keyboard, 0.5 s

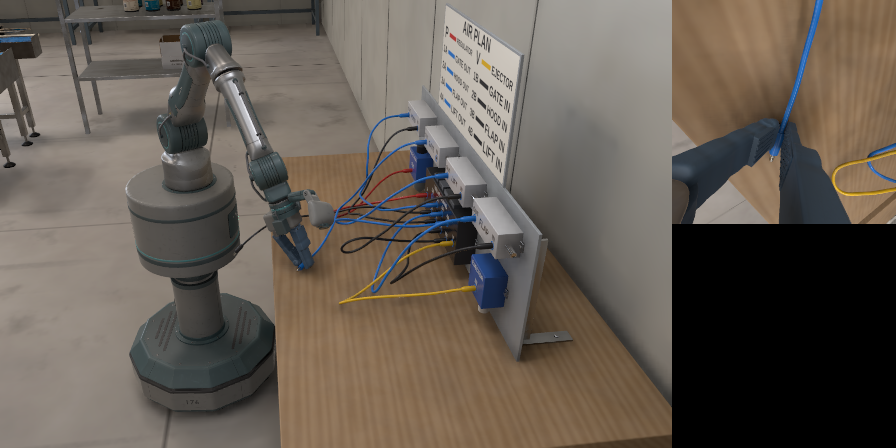R -83 846 1277, 34 92 -19, 81 -39 -45, 8. Base. Camera 1663, -1 50 87, 100 1 0

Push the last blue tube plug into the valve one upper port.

> r18 x3
